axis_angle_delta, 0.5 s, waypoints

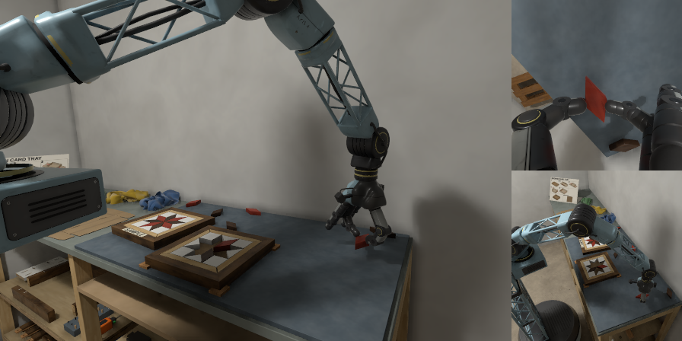R 646 -529 74, 3 3 -100, 71 71 4, 28, tips 0 -28 157, 30 112 168, 0 23 160, -30 108 169. Base. Camera -181 -535 420, 92 36 -17, 36 -93 -4

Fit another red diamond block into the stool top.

position: -4.0 11.8 1.8; rotation: 0.00 0.01 -1.00 31.1; gripper: 1.3; thumb: 0.0 0.2 -0.1; index: 0.0 0.0 0.0; middle: 0.0 -0.5 -0.2; ring: 0.0 -0.4 0.2
base: 0.0 0.0 0.0
